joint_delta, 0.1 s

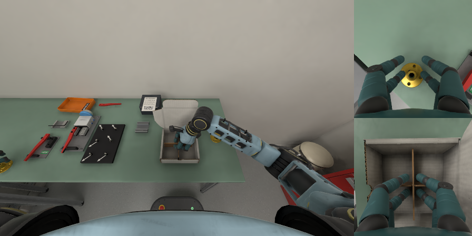R joints 38 30 -58 112 58 -84 65, 388 -8 891, 0 37 -93, 100 -1 0, 12, tips 19 -14 131, 19 14 131, -19 14 131, -19 -14 131. L joints -29 63 40 52 76 -48 74, 301 822 887, 44 37 -82, 64 -77 0, 33, tips 19 25 131, 19 -25 131, -19 -24 131, -19 24 131. Torso joints 739. Base. Head 0 52. Camera 127 3 1432, 62 0 -79, 0 -100 0

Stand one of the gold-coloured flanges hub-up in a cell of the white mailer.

R500501500500501500497499t500502500i500498500m500498500r500502500 L498499502502499500501498t500498500i500502500m500502500r500498500 B500500500 E499500
